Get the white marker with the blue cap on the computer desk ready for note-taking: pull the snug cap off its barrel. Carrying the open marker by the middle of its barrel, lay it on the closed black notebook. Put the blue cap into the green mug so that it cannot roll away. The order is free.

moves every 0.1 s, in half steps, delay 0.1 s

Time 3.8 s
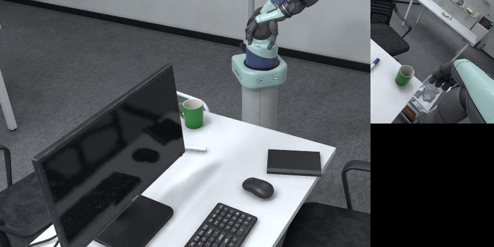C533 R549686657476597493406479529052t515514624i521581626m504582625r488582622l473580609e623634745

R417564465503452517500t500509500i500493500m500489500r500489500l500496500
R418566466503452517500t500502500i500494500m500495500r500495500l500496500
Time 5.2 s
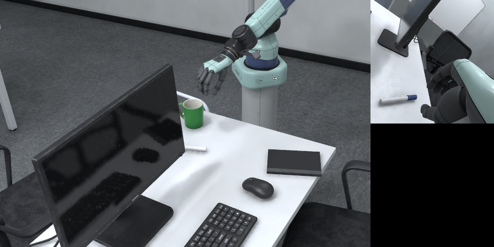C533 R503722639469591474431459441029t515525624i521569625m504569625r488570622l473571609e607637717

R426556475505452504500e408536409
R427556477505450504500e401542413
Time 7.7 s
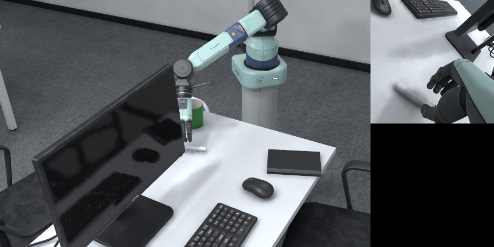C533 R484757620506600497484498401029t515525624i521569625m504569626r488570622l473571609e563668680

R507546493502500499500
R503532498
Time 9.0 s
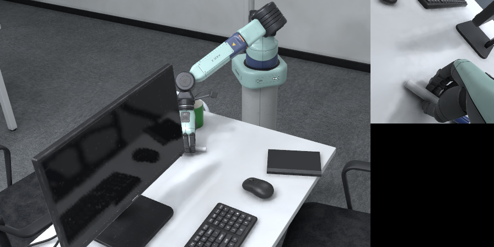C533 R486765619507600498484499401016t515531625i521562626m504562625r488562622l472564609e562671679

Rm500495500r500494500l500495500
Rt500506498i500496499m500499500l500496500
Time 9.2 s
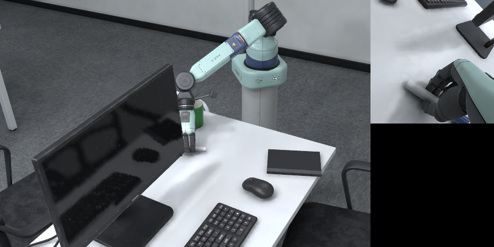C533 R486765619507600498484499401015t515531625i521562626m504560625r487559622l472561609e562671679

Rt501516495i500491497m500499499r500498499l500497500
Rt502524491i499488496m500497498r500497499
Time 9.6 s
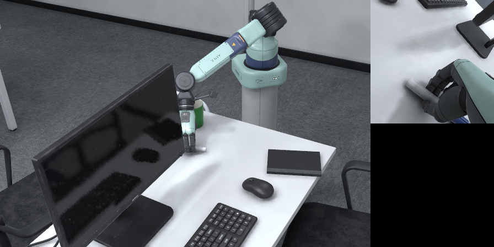C533 R486766619507600498484500401012t516533624i521561625m504560625r487557622l472557609e562671679

R501494502500498500500t502522492i500486495r501496498
R505482504498496504500e511492503
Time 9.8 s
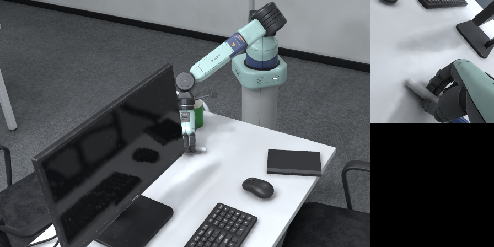C533 R486766619507600499484500401012t516534624i521562626m504560625r487557622l472557609e562671679

R513466506494490509500t501522492
R523452511489480516500
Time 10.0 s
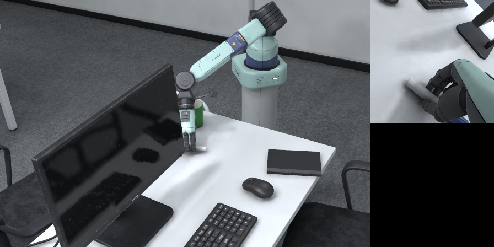C533 R486764619506600498485499401012t516533624i522561626m504560625r488557622l472557609e562671679

R534448517485472521500
R544448522483468525500
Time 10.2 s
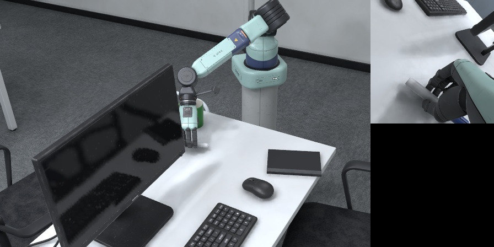C533 R489759620500600494494494400012t516533624i522561626m504560625r488557622l472557609e566666681

R555454527479468527500
R565458533477468528500e559446534
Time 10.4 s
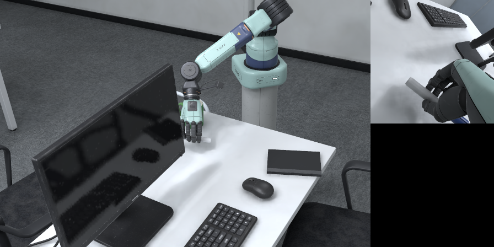C533 R491756621495599490501490401012t516533624i522561626m504560625r488557622l472557609e568664682

R574462536478470530500
R581464539478470530500
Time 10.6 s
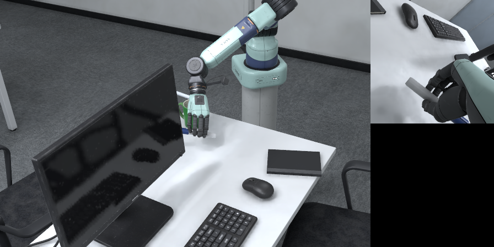C533 R497752624488598482511483402012t516533624i522561626m504560625r488557622l472557609e572659685

R587468542478472533500
R592472546478472533500e575460545
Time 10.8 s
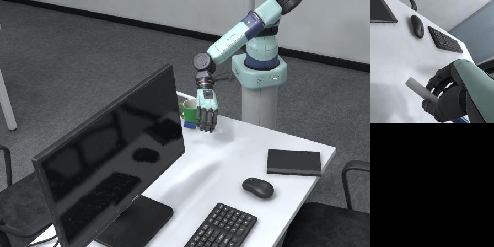C533 R505749628480594473523478405012t516533624i522561626m504560625r488557622l472557609e581652690

R599478549478474533500e582468545
R602482550478474533500e584476544
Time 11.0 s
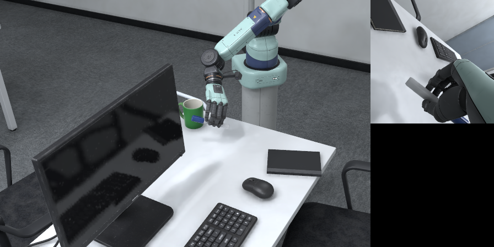C533 R511747630475591467531475408012t516533624i522561626m504560625r488557622l472557609e584651692

R606488550477476535500e587484545
R609492550477476535500e590492546
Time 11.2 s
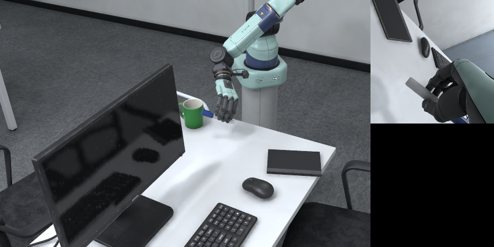C533 R521745635468584457542472414012t516533624i522561626m504560625r488557622l472557609e594648698

R609498550478478537500e595504543
R608502549478480537500e596514541
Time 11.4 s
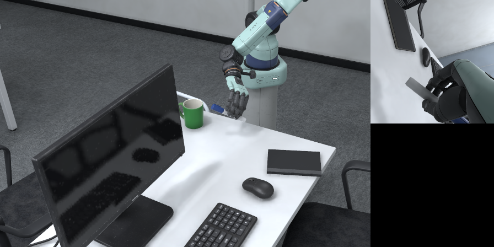C533 R530744639462578449550471418012t516533624i522561626m504560625r488557622l472557609e602647702

R607508547479480539500t500522492r500497499e601528538
R605514543478482540500
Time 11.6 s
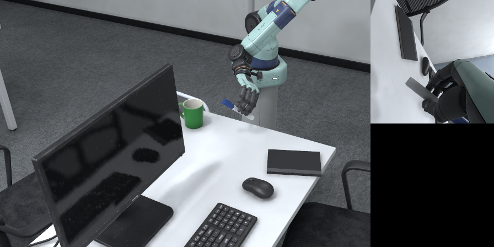C533 R537744642458572444556472422012t516533624i522561626m504560625r488557622l472557609e606648703

R601520541479482539500
R596526537480484540500
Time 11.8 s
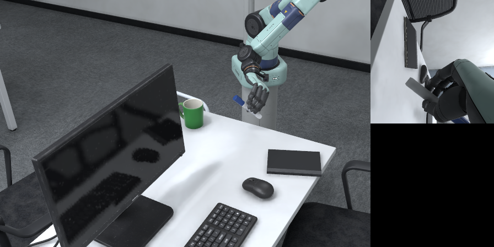C533 R545745645454563438563474427012t516533624i522561626m504560625r487557622l472557609e615651706

R590530531481484542500e608580537
R583536528481486542500
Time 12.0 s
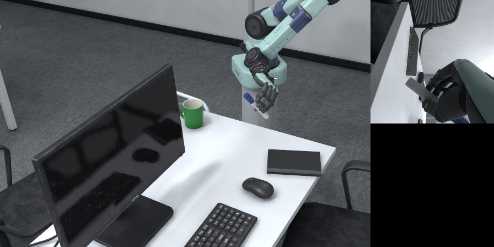C533 R553746648450554432569477431012t516533624i522561626m504560625r487557622l472557609e623655709

R575544522482486544500
R567550517482488544500
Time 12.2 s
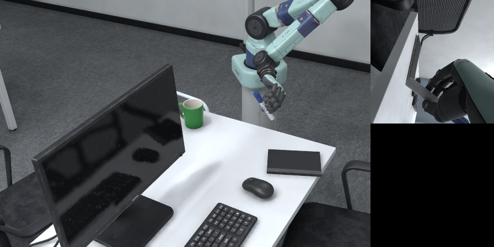C533 R560749650447544427574483435012t516533624i522561626m504560625r487557622l472557609e633663713

R557556509485488544500
R549560503485490544500
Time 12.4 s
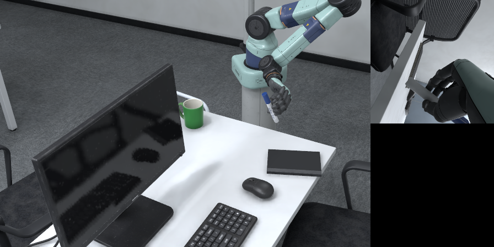C533 R565753651445533424578490439012t516533624i522561626m504560625r487557622l472557609e640671716

R537566496487490543500
R526570489489490542500
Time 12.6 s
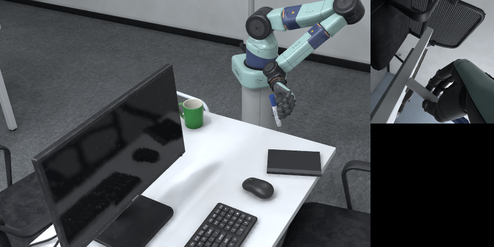C533 R570758651443520420581499442012t516533624i522561626m504560625r487557622l472557609e649685720

R514572484492492536500
R505568481495494526500
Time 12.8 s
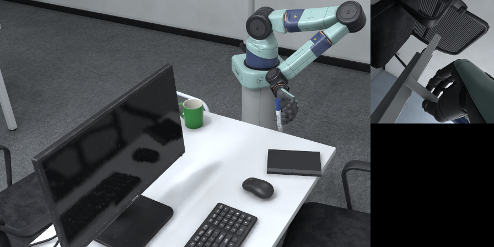C533 R571763650443513419582506444012t516533624i522561626m504560625r487557622l472557609e651691721

R497556480
R495540484
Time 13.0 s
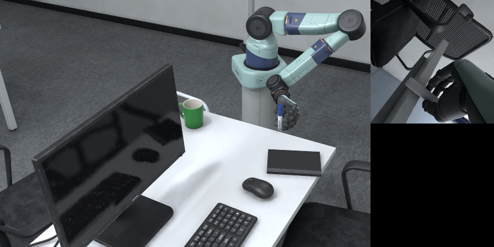C533 R572768648444508417583511445012t516533624i522561626m504560625r487557622l472557609e652699721

R495524489501500502500
hold
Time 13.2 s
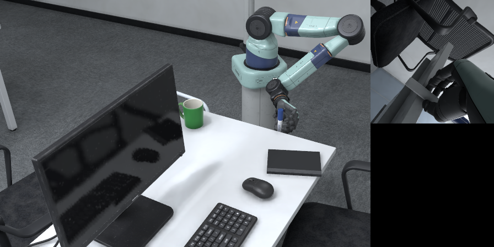C533 R571771647444507417583512445012t516533624i522561626m504560625r487557622l472557609e652704719

hold
Rt499521492i498485494r501496498
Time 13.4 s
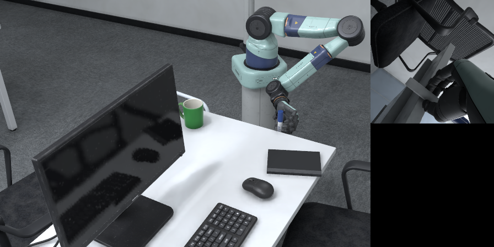C533 R571772646444507417583512445012t516533624i522561626m504560625r487557622l472557609e651705719

hold
hold
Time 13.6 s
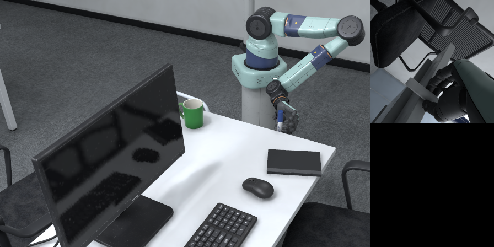C533 R571772646444507417583512445012t515533624i520561625m504560625r488557622l472557609e651705719

R499500498
R496500493
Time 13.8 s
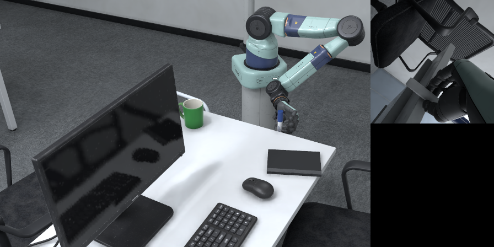C533 R571772646444507417583512445012t515533624i520561625m504560625r488557621l472557609e651705719

R492500491
R491500489
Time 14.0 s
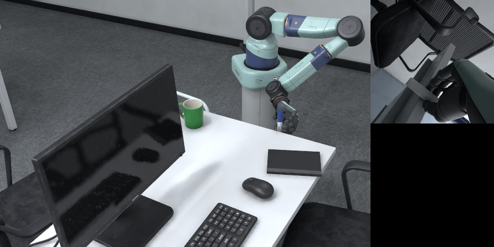C533 R571772646444507417583512445012t515533624i520561625m504560625r488557621l472557609e651705718

R491500489
R492498486
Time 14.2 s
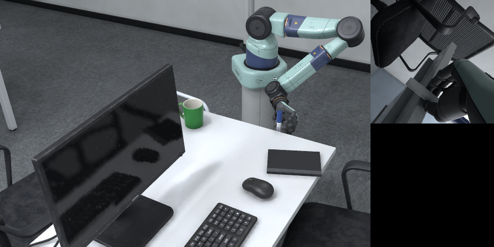C533 R570772645444507417583513445012t515533624i520561625m504560625r488557621l472557609e651705717

R492500486
R500500500
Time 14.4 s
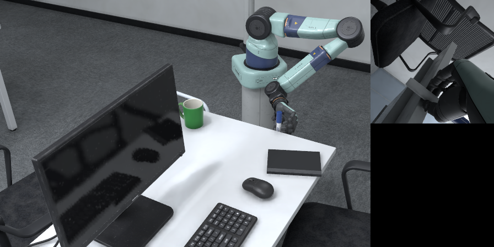C533 R570772645444507417583513445012t515533624i520561625m504559624r488557621l472557609e650706717

hold
Rt502523492i500487496r500498499
hold
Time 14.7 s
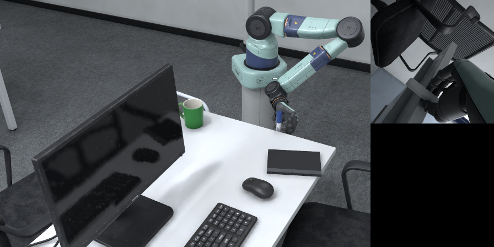C533 R570772645444507417583512445012t515533624i520561625m504559624r488557621l472557609e651705717

hold
hold
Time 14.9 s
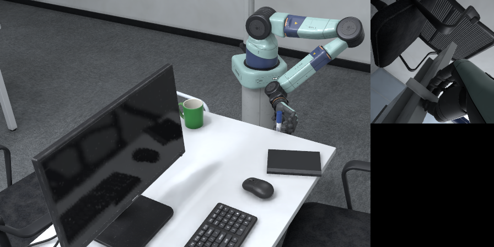C533 R570772645444507417583512445012t515534624i520561626m504560624r487557621l472557609e651705717

R502506499503500498500t502527489i500483494m500494498r501497499
R503514501508500495500t505541477i499475488m501489495r501495498
R501526502514500489500t507547471i499471486m501487494r501494498
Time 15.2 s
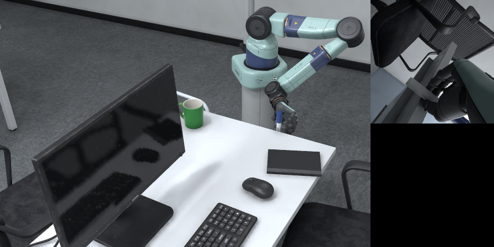C533 R570772645444507417583512445012t516534624i521561626m504560625r488557621l472557609e651705717

R501532502519500486500t507548470i497470485m501486493l500499500
R501532502518500487500r500493497
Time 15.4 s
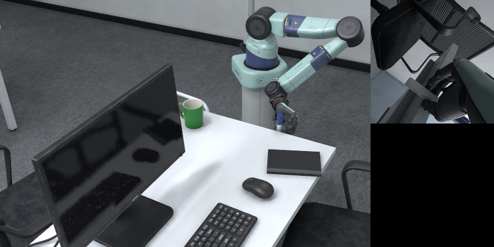C533 R570774645444512418583512446011t516534624i523561626m504559625r488558622l472557609e650705716

R500528500514500492500t506547470
R500522500508500495500i498469485
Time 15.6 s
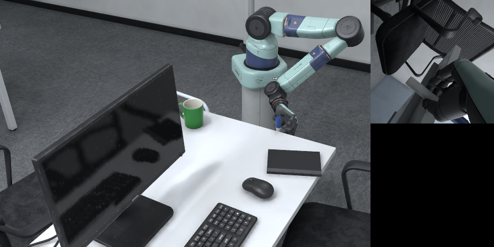C533 R570778645445520419584512446010t517535624i522561626m504559624r488557621l472556609e649703714

R500518500
R500516500
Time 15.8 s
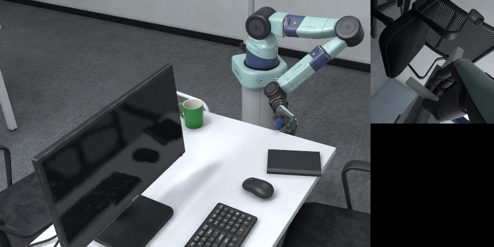C533 R570780645445522419584512447010t517535624i521561626m504559624r487556621l472556609e648703714

R500516500
R500516500
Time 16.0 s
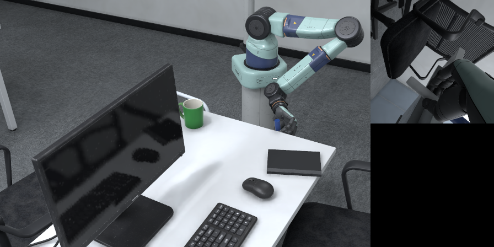C533 R570781645445522419584512447010t517535624i520562626m504559624r487556621l472556609e648704713

R500516500
R500508500
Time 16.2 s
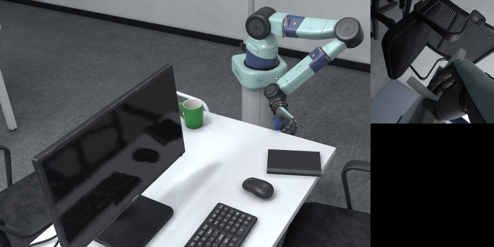C533 R570782645445523419584512447010t517535624i520562626m504559624r487556620l472556609e648705713

Rt504546471i500468484r501496499
hold
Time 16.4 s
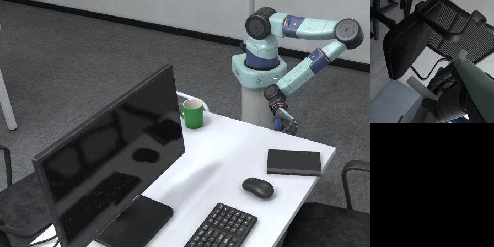C533 R570783645445523419584512447010t517535624i520562626m504559624r487556620l472556609e648706713

hold
R501490502t503544474i500470486m501487494
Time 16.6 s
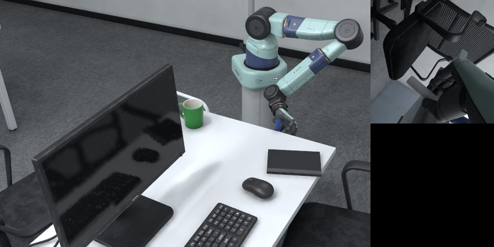C533 R570783645445523419584512447010t517535624i520562626m504559624r488556621l472556609e648706713

R503478508t501538480i500474489m500489495
R505456516500502496500t500533484i500477490m500491496r501497499
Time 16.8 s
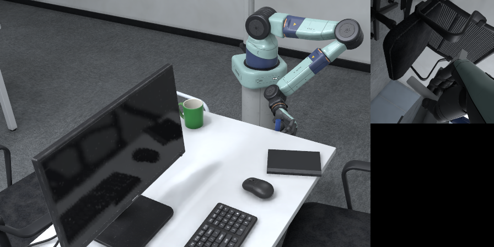C533 R570783645445523419584512447010t517535624i520562626m504559624r488556621l472556609e648705713

R505436523500506488500t499530487i500479492
R498420527502510477500t499527488i501480492m501492497r500498499
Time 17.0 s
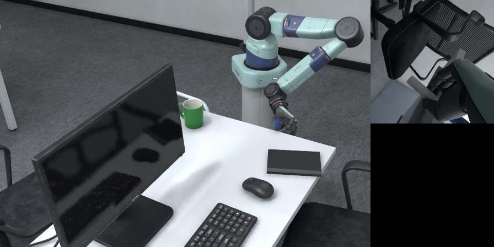C533 R570780646445523419584512447011t517535624i519562626m504559624r488556621l472556609e648703714

R491414527502512468500t498526489m501493497
R480414524502514461500t498525490i500481493r500498499
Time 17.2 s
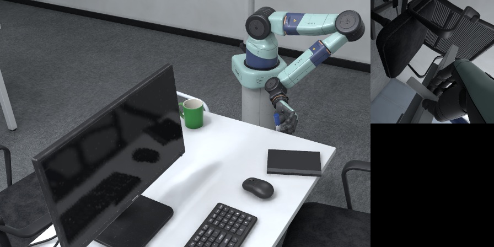C533 R571774648445526421583507445011t516534624i520562626m504559624r488556621l472556609e648695715

R472418522501516457500t499524490i499483493m500493497
R461422517503518456500i498484494m500494497
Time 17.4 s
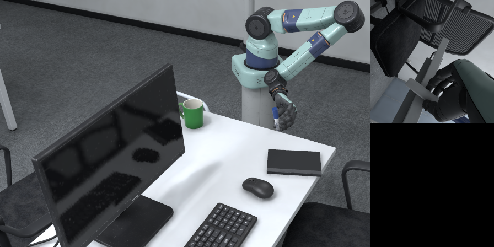C533 R570767651445532423581499442012t515534624i522561626m504559625r487558622l472556609e646686715

R453426515503518456500t500524491
R444428511503518456500i499485495
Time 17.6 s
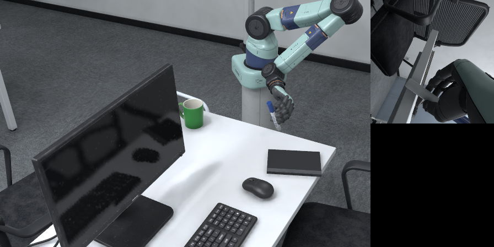C533 R567761652446540426578489438012t515533624i521560625m504559625r487558622l472556609e641676714

R434432511501518457500t500523491e419404480
R426436506501518457500m501494498e413410481
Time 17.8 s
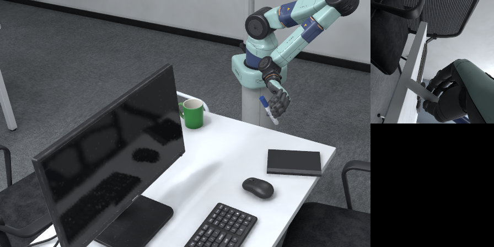C533 R561754654448549430571478433012t514533624i521560626m504559624r487558622l472556609e632663712

R419440506502520458500i499486495e407416482
R412444503504520457500e399418485
